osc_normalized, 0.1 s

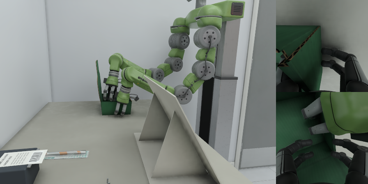R 581 45 72, 19 25 -95, 20 94 29, 47, tips 18 -30 131, 18 33 130, -18 30 131, -18 -30 130. L 530 83 3, 25 -18 -95, 6 98 -17, 5, tips 18 5 127, 18 -17 128, -18 -16 129, -18 5 127. Base. Camera 605 1213 364, -16 -97 -20, -99 16 1

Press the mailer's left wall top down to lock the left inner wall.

[0.005, 0.006, 0.019, 0.000, 0.000, 0.000, 0.49, 0.000, 0.000, 0.000, 0.000, 0.000, 0.000, 0.000, 0.000, 0.000, 0.000, 0.000, 0.000, 0.003, 0.001, 0.001, 0.000, 0.000, 0.000, 1.00, 0.000, 0.000, 0.000, 0.000, 0.000, 0.000, 0.000, 0.000, 0.000, 0.000, 0.000, 0.000, 0.000, 0.000, 0.000]
